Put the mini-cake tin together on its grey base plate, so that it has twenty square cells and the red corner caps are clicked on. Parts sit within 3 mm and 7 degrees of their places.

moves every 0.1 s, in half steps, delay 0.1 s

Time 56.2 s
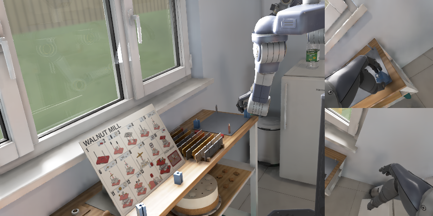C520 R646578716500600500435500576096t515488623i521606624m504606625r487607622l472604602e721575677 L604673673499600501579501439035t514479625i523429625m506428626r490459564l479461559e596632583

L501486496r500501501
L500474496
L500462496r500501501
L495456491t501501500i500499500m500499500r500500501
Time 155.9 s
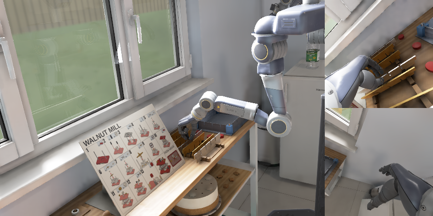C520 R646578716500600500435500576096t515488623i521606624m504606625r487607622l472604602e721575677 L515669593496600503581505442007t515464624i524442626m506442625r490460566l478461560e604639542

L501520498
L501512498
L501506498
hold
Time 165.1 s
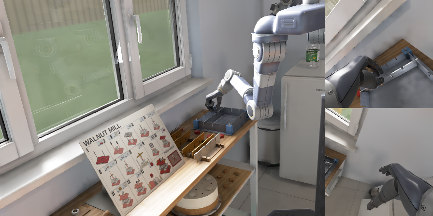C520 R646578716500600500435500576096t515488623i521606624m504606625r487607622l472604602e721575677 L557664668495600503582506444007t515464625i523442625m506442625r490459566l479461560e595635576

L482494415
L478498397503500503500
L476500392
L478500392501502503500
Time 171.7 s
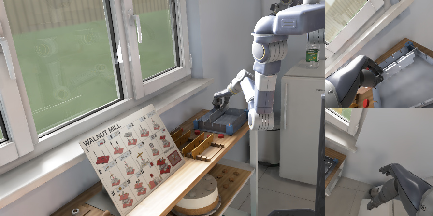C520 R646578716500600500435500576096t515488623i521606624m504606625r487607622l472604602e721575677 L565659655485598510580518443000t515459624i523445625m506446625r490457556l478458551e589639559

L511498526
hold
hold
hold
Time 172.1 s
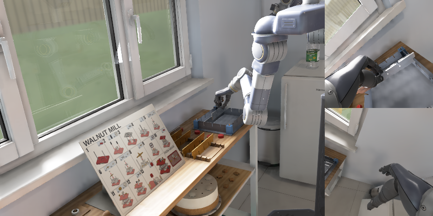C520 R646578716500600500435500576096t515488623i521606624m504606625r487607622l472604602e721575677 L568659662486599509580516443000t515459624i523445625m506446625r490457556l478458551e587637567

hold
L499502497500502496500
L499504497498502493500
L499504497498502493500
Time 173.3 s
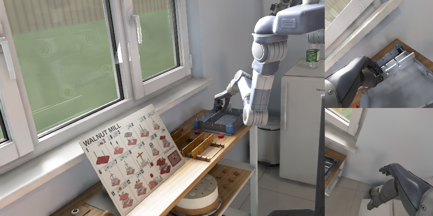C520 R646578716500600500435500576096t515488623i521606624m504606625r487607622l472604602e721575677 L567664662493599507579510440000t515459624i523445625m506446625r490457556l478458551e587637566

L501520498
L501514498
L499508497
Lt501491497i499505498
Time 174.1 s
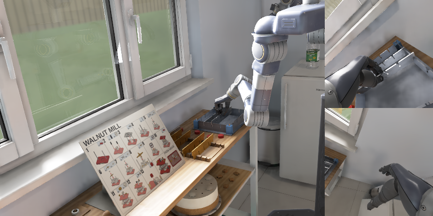C520 R646578716500600500435500576096t515488623i521606624m504606625r487607622l472604602e721575677 L567669662493599507579510440000t515459625i523445625m506446625r490457556l478458551e587638564

L501512498
L500512496
hold
hold
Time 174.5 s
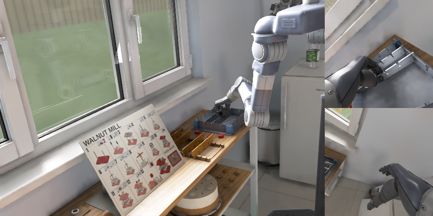C520 R646578716500600500435500576096t515488623i521606624m504606625r487607622l472604602e721575677 L568672662493599507579510440000t515459625i523445625m506446625r490457556l478458551e588638564

L501498498
hold
L501500498t501493498i499504499m500503499
Lt500498500i500501500m500501500
Lt500501500i500499500m500499500
Lt500502500i500498500m500498500
Lt500503500i500497500m500496500
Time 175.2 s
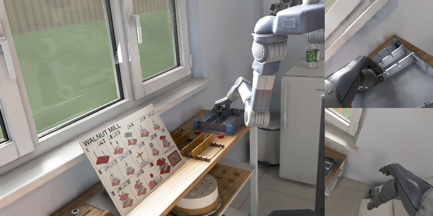C520 R646578716500600500435500576096t515488623i521606624m504606625r487607622l472604602e721575677 L568672662493599507579510440001t515461625i524444625m506445625r490457556l478458551e588638564

Li500497500
Lt500503500i500498500m500499500r500501501l500501501
Li500501500r500501502
Li500501500r500502506l501502505
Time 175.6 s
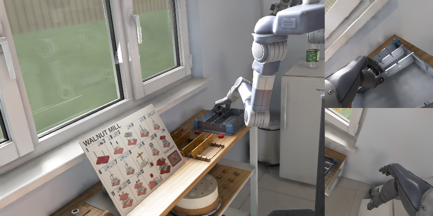C520 R646578716500600500435500576096t515488623i521606624m504606625r487607622l472604602e721575677 L568673662493599507579510440007t514464625i523441625m506442625r490458556l478459551e588638564

Lr500501504l501501504
hold
Lr501502503l501501503
Lr501502503
L499498497r500501503l501501503
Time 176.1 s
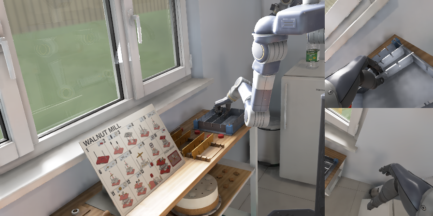C520 R646578716500600500435500576096t515488623i521606624m504606625r487607622l472604602e721575677 L568673662493599507579510440007t514465625i523443625m506442625r490460561l478461556e588638564

L499492497
L499486497r500499501
L501478498r500499501l500499501
L501472496r500499501
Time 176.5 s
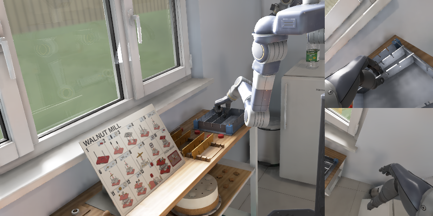C520 R646578716500600500435500576096t515488623i521606624m504606625r487607622l472604602e721575677 L567671662493599507579510440007t514465625i523443625m506442625r490461564l479462559e588638564

L507470488r500500501
L511468477r500500501
L512462453
L510456431501500503500
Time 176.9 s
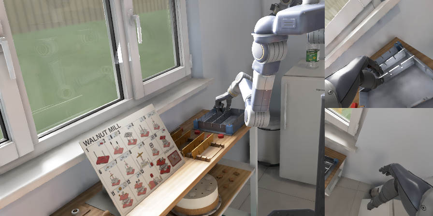C520 R646578716500600500435500576096t515488623i521606624m504606625r487607622l472604602e721575677 L569665660493599508579510440007t514465625i523443625m506442625r490460566l479461559e588638563

L496450417503498503500
L481448411503498503500
L467454414502498505500
L458462421502498505500
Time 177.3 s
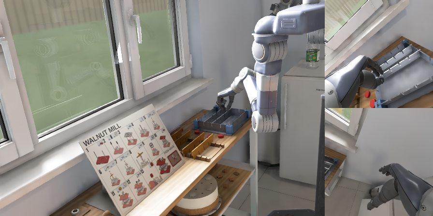C520 R646578716500600500435500576096t515488623i521606624m504606625r487607622l472604602e721575677 L568654643491599510579513440007t514465625i523443625m506442625r490460566l479461559e594640550

L453474428502500505500
L452486432502500505500
L452494432504498506500
L451498433504498506500
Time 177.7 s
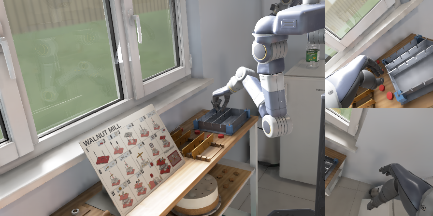C520 R646578716500600500435500576096t515488623i521606624m504606625r487607622l472604602e721575677 L558648627487598512579517441007t514465625i523443625m506442625r490460566l479461559e602639537

L446500440504498506500
L441500449504498506500
L432500460502500505500
L426500471502500505500
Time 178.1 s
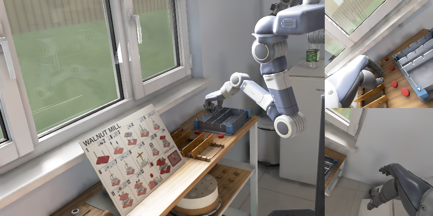C520 R646578716500600500435500576096t515488623i521606624m504606625r487607622l472604602e721575677 L546648614483597514579522443007t514465625i523443625m506442625r490460566l479461559e611636529

L421500476504498506500
L421500478504498506500
L422504480502498505500
L422512480502500505500
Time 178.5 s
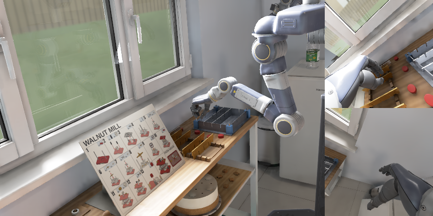C520 R646578716500600500435500576096t515488623i521606624m504606625r487607622l472604602e721575677 L529648609479596516578527444007t514465625i523443625m506442625r490460566l479461559e610637535

L421524478504500506500
L421536478504498506500
L424544479502498505500
L429548483502498505500
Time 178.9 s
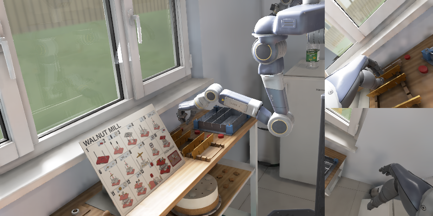C520 R646578716500600500435500576096t515488623i521606624m504606625r487607622l472604602e721575677 L511653605475595518577531445007t514465625i523443625m506442625r490460566l479461559e605639543

L440546489502498505500
L451540500503500503500
L459528516
L467516530
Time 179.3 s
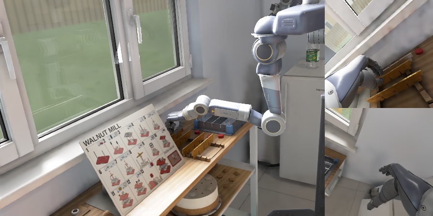C520 R646578716500600500435500576096t515488623i521606624m504606625r487607622l472604602e721575677 L497663603473594520577534446007t514465625i523443625m506442625r490460566l479461559e600640548

L469506535
L472500532
L480498522
L489498511
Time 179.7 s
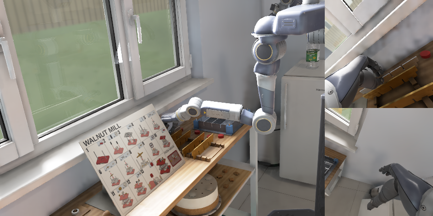C520 R646578716500600500435500576096t515488623i521606624m504606625r487607622l472604602e721575677 L490666611473594520577534446007t514465625i523443625m506442625r490460566l479461559e592640554

hold
hold
hold
hold
L501508498
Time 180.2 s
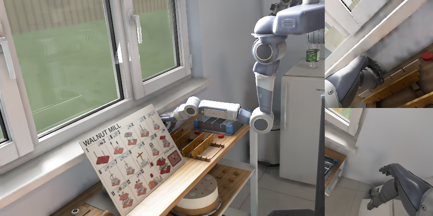C520 R646578716500600500435500576096t515488623i521606624m504606625r487607622l472604602e721575677 L488665612473594520577534446007t514465625i523443625m506442625r490460566l479461559e591639555

L501518498
L501524498
L501524498
L501518498
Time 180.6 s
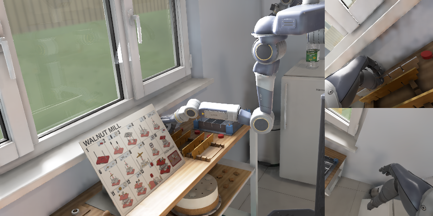C520 R646578716500600500435500576096t515488623i521606624m504606625r487607622l472604602e721575677 L488669612473594520577534446007t514465625i523443625m506442625r490460566l479461559e591639555

L501512498
hold
hold
Lt501494500i500504500m500504500
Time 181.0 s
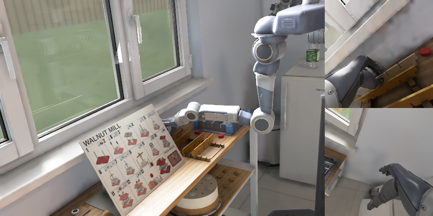C520 R646578716500600500435500576096t515488623i521606624m504606625r487607622l472604602e721575677 L488672612472594520577534446007t514465625i523443625m506442625r490460566l479461559e592640555

Li500505500m500505500
Lt500497500i500505500m500505500
Lt500496498i500502499m500501499
Lt501491497i499503498m500502498r500500499l500500499
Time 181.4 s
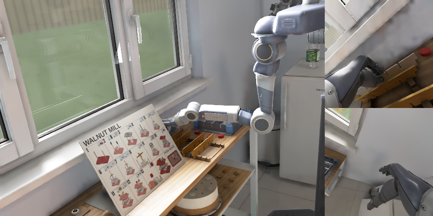C520 R646578716500600500435500576096t515488623i521606624m504606625r487607622l472604602e721575677 L488672612472594520577534446002t515462626i524445626m506445626r490460566l479461559e592640555

Lt501486495i499504498m499504497r500500497l500500497
hold
Lt501489496r500500497
Lt501489497r500500497l501499498
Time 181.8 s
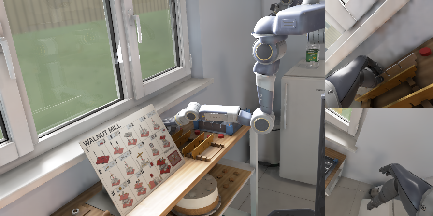C520 R646578716500600500435500576096t515488623i521606624m504606625r487607622l472604602e721575677 L488672612473594520577534446000t515460624i524446625m506445625r490460564l479461557e592640555

L499498497i499505498l501499498
Lr500500497l501499498
L499496497r500500497l500500498
L499490497
L501480498r500499497l500500498
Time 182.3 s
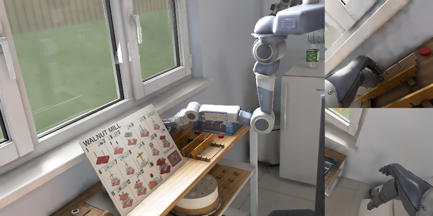C520 R646578716500600500435500576096t515488623i521606624m504606625r487607622l472604602e721575677 L488672612473594520577534446000t515460625i524446625m506445625r490460560l479460554e592640555

L513464501
L526450504
L554442506498500499500r499499499l500499499
L578440509497500497500
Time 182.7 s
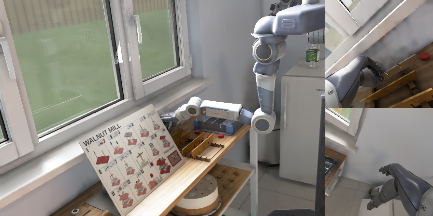C520 R646578716500600500435500576096t515488623i521606624m504606625r487607622l472604602e721575677 L491664613472594520577534446000t515460625i524446625m506446625r491459557l479460552e593640554

L592446512498500495500
L596456512498500495500r500498499l500499499
L598474513498502495500
L598488513498502495500
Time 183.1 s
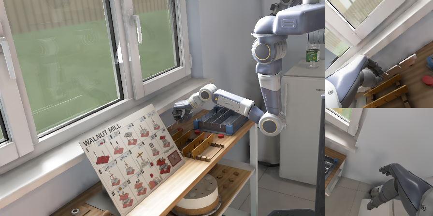C520 R646578716500600500435500576096t515488623i521606624m504606625r487607622l472604602e721575677 L510653615475595518578531445000t515460625i524446625m506446625r490458556l478458551e600640546

L598496513495500496500
L597498515495500496500
L596500518498500495500
L590500527498500495500
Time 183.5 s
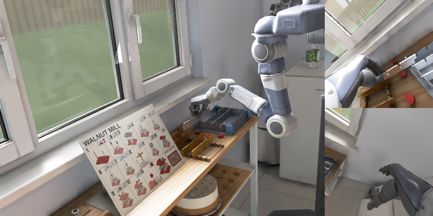C520 R646578716500600500435500576096t515488623i521606624m504606625r487607622l472604602e721575677 L532651619477596515578528444000t515460625i524446625m506446625r490457556l478458551e606638536

L582500543498502495500
L576500558496502494500
L571500565496500494500
L567498569498500495500
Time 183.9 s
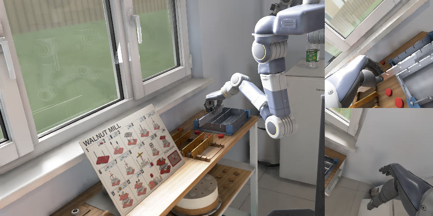C520 R646578716500600500435500576096t515488623i521606624m504606625r487607622l472604602e721575677 L551651628481597514579524443000t515460625i524446625m506446625r490457556l478458551e602639536

L567502569498502495500
L567508569496502494500
L566522567496500494500
L560532560498500495500
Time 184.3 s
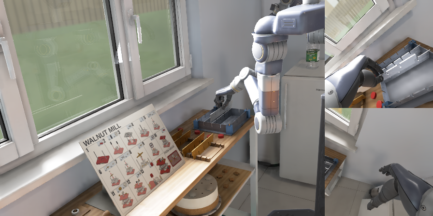C520 R646578716500600500435500576096t515488623i521606624m504606625r487607622l472604602e721575677 L567652644484598511580519443000t515460625i524446625m506446625r490457556l478458551e594640551

L543528543
L527518525
L513508511501500498500
L504502501
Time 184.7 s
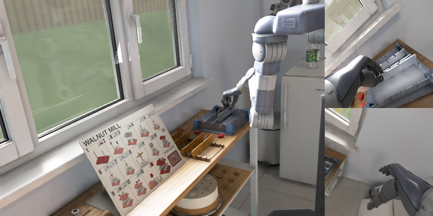C520 R646578716500600500435500576096t515488623i521606624m504606625r487607622l472604602e721575677 L577658655486599510580517443000t515460625i524446625m506446625r490457556l478458551e591639561

hold
hold
L499502497496500494500
L498504499492498488500
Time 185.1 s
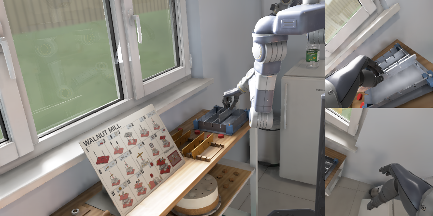C520 R646578716500600500435500576096t515488623i521606624m504606625r487607622l472604602e721575677 L577659655488599509580515442000t515460625i524446625m506446625r490457556l478458551e591639561

L498504499494496489500
L499506497495498491500
L499510497
L499514497
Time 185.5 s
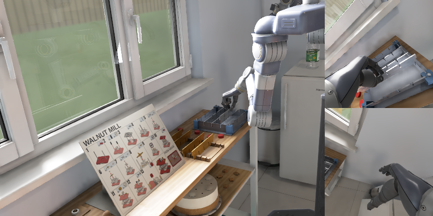C520 R646578716500600500435500576096t515488623i521606624m504606625r487607622l472604602e721575677 L577661655495600504582506443000t515460625i524446625m506446625r490457556l478458551e591638564

L501518498
L501520498
L500522496
L500522496
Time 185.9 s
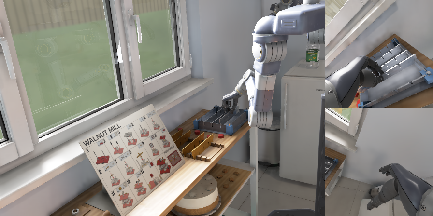C520 R646578716500600500435500576096t515488623i521606624m504606625r487607622l472604602e721575677 L577665655495600504582506443000t515460625i524446625m506446625r490457556l478458551e591638563

L501516498
L501508498
hold
L499500497
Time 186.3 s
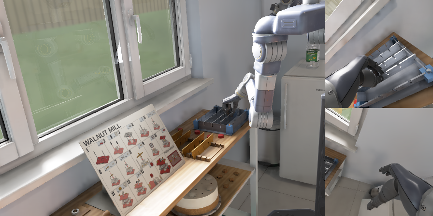C520 R646578716500600500435500576096t515488623i521606624m504606625r487607622l472604602e721575677 L577669655495600504582506443000t515460625i524446625m506446625r490457556l478458551e591639562

hold
hold
L501504498
L501510498
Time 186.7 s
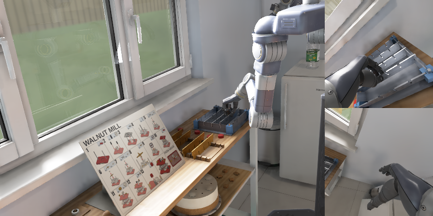C520 R646578716500600500435500576096t515488623i521606624m504606625r487607622l472604602e721575677 L577669655495600504582506443000t515460625i524446625m506446625r490457556l478458551e591639561

L501514498
L499512497
L499508497
hold
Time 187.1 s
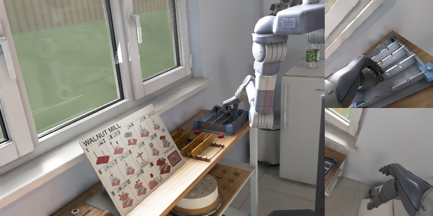C520 R646578716500600500435500576096t515488623i521606624m504606625r487607622l472604602e721575677 L577672655495600504582506443000t515460625i524446625m506446625r490457556l478458551e591639561

hold
Lt501492497i499504499m500503499
Lt500497499i500501500m500501500
Lt500501500i500499500m500499500
Lt500502500i500498500m500498500
Lt500503500i500496500m500496500
Lm500497500
Lt500503500i500498500m500499500r500501501l500501501
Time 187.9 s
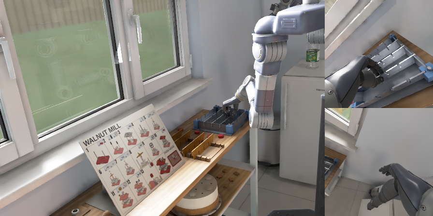C520 R646578716500600500435500576096t515488623i521606624m504606625r487607622l472604602e721575677 L577672655495600504582506443004t514462625i524444625m506443625r490457556l478458551e591639561

Lr500501502
Lr500502506l500501504
Lr500501504l501503505
Lt501500500r500503505l501502506
